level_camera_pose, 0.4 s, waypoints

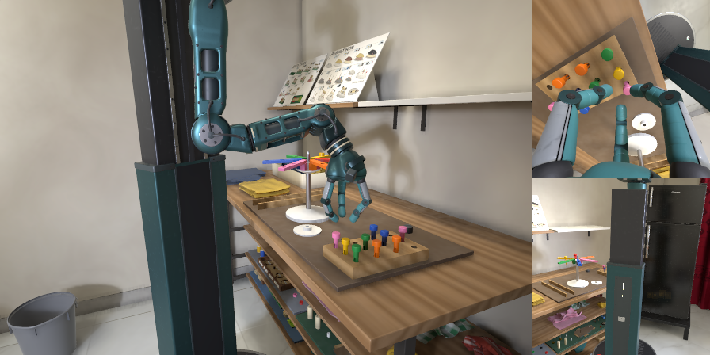R 184 260 723, -1 100 0, -80 -1 60, 31, tips 0 -24 152, 21 12 152, -21 12 153. Base. Camera 401, -1 21 98, 100 3 0
R546565431499600500420499560031t500500500i500500500m500500500 B500500500

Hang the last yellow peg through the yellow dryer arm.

R547572426500600500424500565031
